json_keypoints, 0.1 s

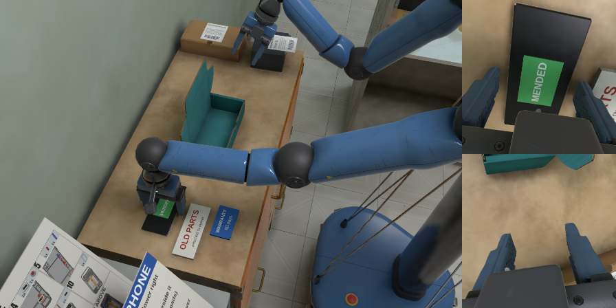R 618 -216 135, 35 32 -88, 93 -3 36, 60. L 704 288 21, 0 0 -100, -100 0 0, 88. Base. Camera 379 818 1040, 16 -58 -80, -96 -27 1
{"right": {"points": [576.0, -255.4, 240.4, 580.3, -215.1, 120.5, 655.2, -217.8, 149.1]}, "left": {"points": [704.3, 287.5, 140.6, 649.8, 287.6, 20.7, 758.0, 287.5, 20.4]}, "base": [0.0, 0.0, 0.000]}

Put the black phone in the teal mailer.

{"right": {"points": [575.7, -255.4, 240.6, 580.0, -215.1, 120.7, 654.9, -217.8, 149.3]}, "left": {"points": [704.0, 287.6, 132.8, 651.1, 287.7, 12.9, 756.3, 287.6, 12.7]}, "base": [0.2, 0.0, 0.000]}
